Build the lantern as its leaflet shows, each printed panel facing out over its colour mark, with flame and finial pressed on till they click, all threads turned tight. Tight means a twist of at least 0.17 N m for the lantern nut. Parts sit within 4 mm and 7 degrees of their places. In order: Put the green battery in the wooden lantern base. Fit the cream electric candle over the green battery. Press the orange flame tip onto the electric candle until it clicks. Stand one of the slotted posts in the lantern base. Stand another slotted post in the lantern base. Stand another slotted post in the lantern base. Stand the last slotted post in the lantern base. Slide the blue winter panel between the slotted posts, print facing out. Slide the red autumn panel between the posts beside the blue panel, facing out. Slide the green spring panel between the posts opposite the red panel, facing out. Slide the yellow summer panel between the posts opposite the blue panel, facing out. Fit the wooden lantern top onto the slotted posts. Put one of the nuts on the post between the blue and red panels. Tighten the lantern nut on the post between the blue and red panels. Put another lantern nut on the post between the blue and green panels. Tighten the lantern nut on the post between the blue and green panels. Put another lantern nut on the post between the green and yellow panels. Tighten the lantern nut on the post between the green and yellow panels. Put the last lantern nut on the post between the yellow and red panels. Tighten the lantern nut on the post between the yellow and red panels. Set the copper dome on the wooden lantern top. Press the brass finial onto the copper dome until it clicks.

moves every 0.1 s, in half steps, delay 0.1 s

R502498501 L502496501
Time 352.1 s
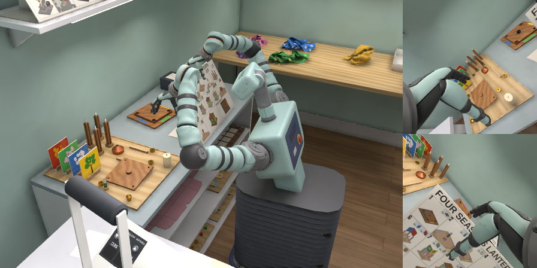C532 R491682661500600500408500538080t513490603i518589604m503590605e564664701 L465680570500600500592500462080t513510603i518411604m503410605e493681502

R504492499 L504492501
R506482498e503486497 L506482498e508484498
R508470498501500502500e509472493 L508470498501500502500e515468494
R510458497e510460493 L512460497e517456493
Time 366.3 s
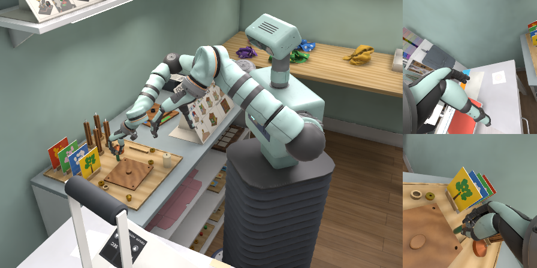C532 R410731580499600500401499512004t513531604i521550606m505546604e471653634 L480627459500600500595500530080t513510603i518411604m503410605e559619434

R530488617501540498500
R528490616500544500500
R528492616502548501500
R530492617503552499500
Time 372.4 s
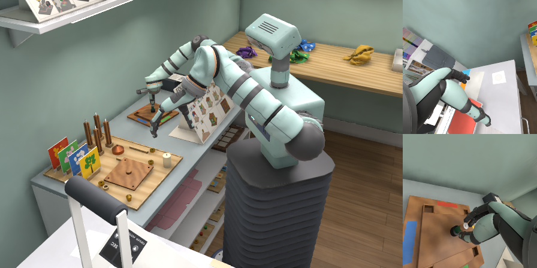C532 R436732688499600503487497599023t513522605i520557606m506557605e500647671 L479627459500600500595500530080t513510603i518411604m503410605e558619434

R512462407498500499500
R512472389498498499500
R512480384498498499500e474488479
R516488384498496499500e466492473
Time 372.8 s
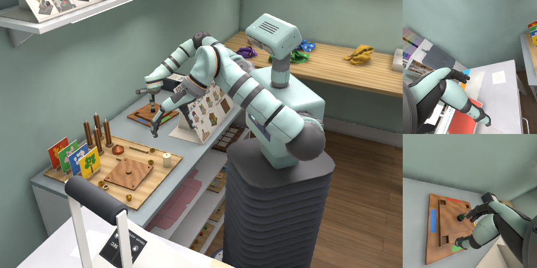C532 R438725668499600502486498599049t513509605i520570606m506570605e501643671 L480627459500600500595500530080t513510603i518411604m503410605e558619434

R518490385498496499500e464500472
R522494385499494497500
R524498386499494497500
R526500386498492499500
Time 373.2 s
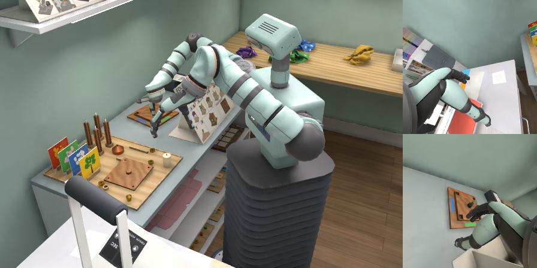C532 R442724643499600502482498598049t513508605i520570606m506571605e494642665 L480627459500600500595500530080t513510603i518411604m503410605e558620434

R529502385498492499500
R532502387498492499500
R534504388499490497500
R535504391499490497500
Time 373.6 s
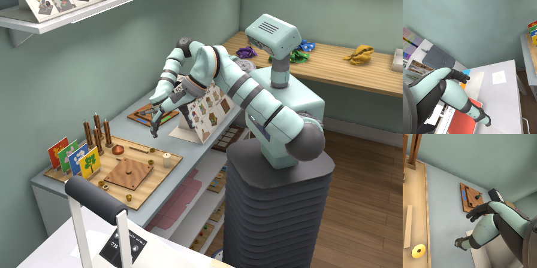C532 R448725619499600501476499597050t513508605i520570606m506571605e483644655 L480627459500600500595500530080t513510603i518411604m503410605e558619434

R537504391498490499500
R536504393498488499500
R537502396498488499500
R535502406498490499500
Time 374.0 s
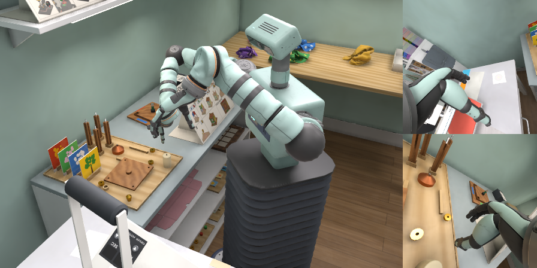C532 R455726595500600501467499595050t513508605i520570606m506571605e473647638 L480627459500600500595500530080t513510603i518411604m503410605e558619434

R530504421498492499500
R522512446498494499500
R513518471498496499500
R507512490
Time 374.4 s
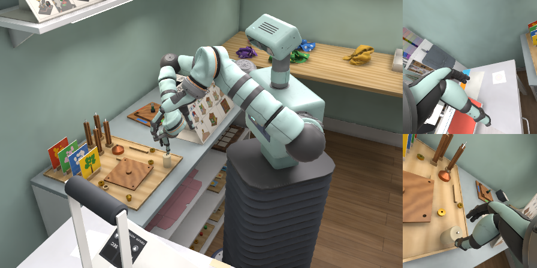C532 R461729579500600501462499593050t513508605i520570606m506571605e468650622 L480627458500600500595500530080t513510603i518411604m503410605e558619434

R503502499
hold
hold
hold
hold
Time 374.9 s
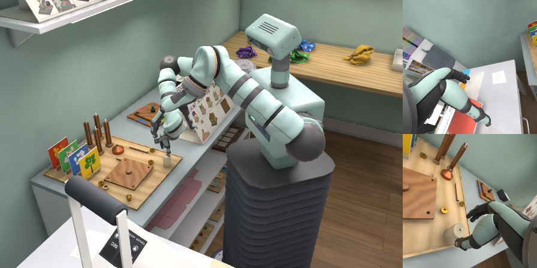C532 R461730578500600500462500593050t513508605i520570606m506571605e467652620 L480627459500600500595500530080t513510603i518411604m503410605e558619434

R501498503
R502500505
hold
R501498503
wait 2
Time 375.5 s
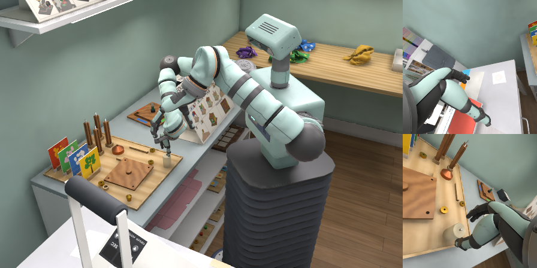C532 R461730579500600500462500593050t513508605i520570606m506571605e468652621 L480627459500600500595500530080t513510603i518411604m503410605e558619434

R503512503
R503528508500498500500
R502534505e498516490
R501532503e498514490
